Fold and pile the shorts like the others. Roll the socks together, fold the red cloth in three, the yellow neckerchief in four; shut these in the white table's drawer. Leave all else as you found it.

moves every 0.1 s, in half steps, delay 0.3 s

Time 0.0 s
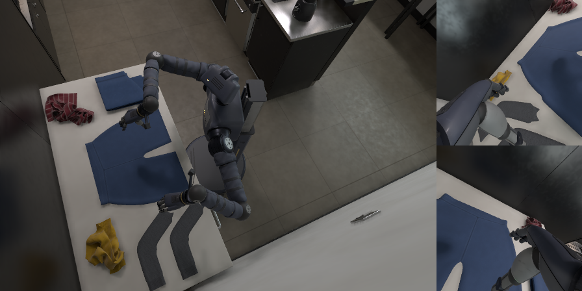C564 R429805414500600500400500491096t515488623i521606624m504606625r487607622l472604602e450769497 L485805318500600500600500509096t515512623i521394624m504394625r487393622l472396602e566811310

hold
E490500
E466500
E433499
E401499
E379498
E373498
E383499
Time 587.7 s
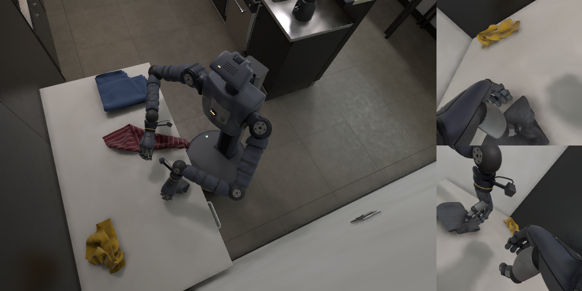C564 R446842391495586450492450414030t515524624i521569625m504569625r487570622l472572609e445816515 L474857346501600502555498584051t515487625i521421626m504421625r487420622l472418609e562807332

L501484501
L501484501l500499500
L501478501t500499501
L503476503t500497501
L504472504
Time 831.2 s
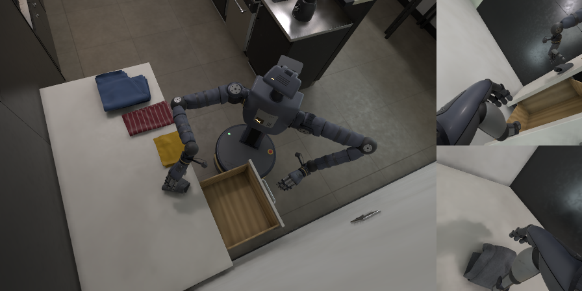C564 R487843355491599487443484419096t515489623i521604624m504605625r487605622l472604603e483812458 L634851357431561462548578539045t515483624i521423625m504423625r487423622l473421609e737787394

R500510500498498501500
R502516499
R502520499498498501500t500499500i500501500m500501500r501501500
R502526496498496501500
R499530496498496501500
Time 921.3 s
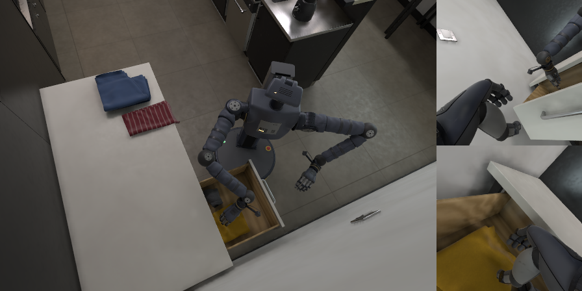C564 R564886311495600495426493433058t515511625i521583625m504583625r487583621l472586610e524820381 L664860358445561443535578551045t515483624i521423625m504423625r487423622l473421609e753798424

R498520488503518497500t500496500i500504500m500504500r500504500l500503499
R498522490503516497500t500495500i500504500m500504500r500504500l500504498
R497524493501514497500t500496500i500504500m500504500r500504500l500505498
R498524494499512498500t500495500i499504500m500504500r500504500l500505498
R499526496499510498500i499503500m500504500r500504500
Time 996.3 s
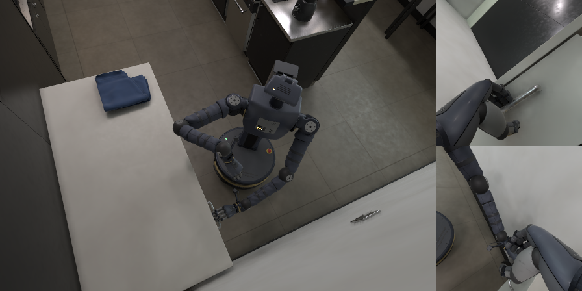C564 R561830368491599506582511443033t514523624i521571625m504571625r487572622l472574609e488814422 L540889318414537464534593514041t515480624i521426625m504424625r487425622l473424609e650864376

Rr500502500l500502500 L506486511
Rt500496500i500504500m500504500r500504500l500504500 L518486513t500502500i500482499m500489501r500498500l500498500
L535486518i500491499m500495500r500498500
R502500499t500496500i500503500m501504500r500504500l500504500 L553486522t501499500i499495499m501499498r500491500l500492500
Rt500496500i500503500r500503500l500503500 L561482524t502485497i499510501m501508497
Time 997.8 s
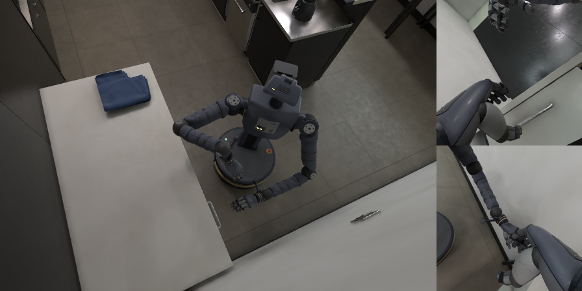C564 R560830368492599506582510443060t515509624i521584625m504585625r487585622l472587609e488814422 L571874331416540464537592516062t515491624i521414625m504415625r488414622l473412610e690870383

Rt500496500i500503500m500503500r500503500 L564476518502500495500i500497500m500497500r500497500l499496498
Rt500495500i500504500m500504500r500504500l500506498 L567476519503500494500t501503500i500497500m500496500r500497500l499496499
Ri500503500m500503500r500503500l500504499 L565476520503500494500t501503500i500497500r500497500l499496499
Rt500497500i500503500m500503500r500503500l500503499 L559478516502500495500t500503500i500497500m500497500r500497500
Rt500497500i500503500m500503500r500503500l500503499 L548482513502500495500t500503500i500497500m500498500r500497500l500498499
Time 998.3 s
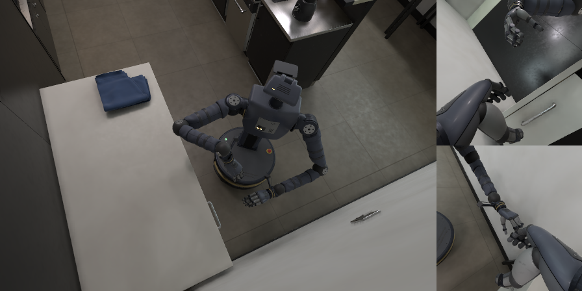C564 R560830368492599506582510443071t515504624i521590625m504590625r487590622l472592608e488814422 L588868336418545465542589517071t514496624i521410625m504410625r487409622l473409609e708865388

L537488510m500498500l500498499
L526490506502502499500
L514494504502502499500
hold
hold
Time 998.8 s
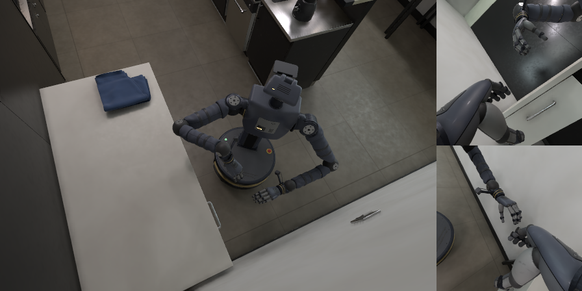C564 R560830368492599506582510443080t514499624i521594625m504594625r487595622l472596607e488814422 L602863340420549465545587519080t515500624i521406625m504406625r487405622l473407608e722857393

hold
hold
hold
hold
hold
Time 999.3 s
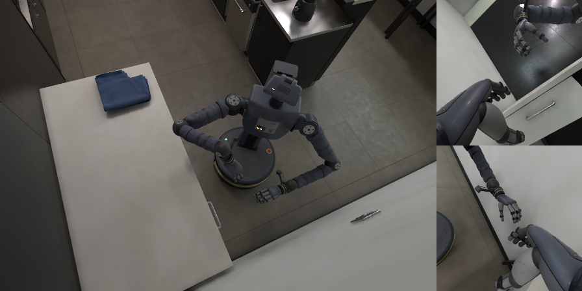C564 R560830368492599506582510443081t514499624i521594625m504594625r487595622l472596607e488814422 L603863340420550466546587519080t515501624i521406625m504406625r487405622l473407608e724855393

hold
hold
hold
hold
hold
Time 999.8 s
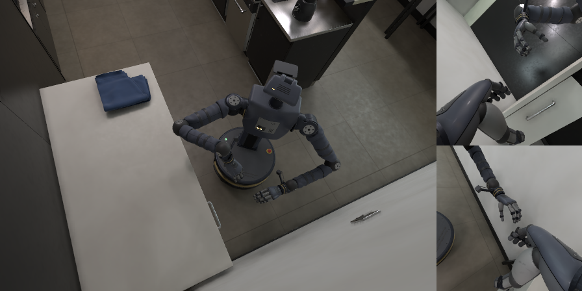C564 R560830368492599506582510443081t514499624i521594625m504594625r487595622l472596607e488814422 L602863340420550466546587519080t515501624i521406625m504406625r487405622l473407608e724855393

done
